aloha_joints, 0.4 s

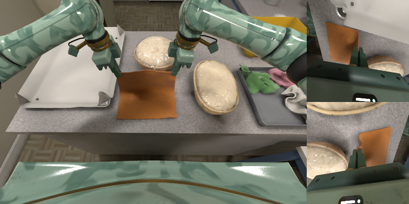R joints 80 27 -75 96 118 -112 12, 473 -81 121, -2 14 -99, -100 -3 1, 2. L joints 74 37 -68 102 119 -115 11, 465 137 121, -2 -18 -98, 100 3 -3, 3. Torso joints 379. Base. Head 0 60. Camera 121 0 498, 50 0 -87, 0 -100 0
[1.297, 0.644, -1.189, 1.786, 2.083, -2.000, 0.196, 0.02, 1.390, 0.477, -1.306, 1.684, 2.058, -1.962, 0.205, 0.02, 0.379, 0.000, 0.000, 0.000, 0.002, 1.048]

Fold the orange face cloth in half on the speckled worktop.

[1.225, 0.756, -1.187, 2.106, 1.893, -1.926, 0.310, 0.00, 1.357, 0.567, -1.344, 2.015, 1.869, -1.899, 0.404, 0.00, 0.379, 0.000, 0.000, 0.000, 0.001, 1.048]
